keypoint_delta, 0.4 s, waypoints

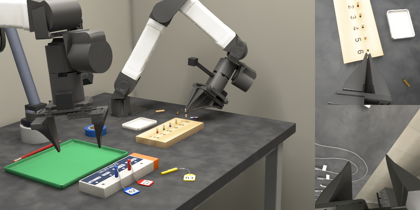R -159 338 938, 7 99 -8, 100 -7 2, 75. L 79 442 1510, -53 75 -39, -55 5 83, 4. Camera 495, -1 27 96, 100 3 0

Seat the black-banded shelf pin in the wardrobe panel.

R500500500 L500502499501498497496499505
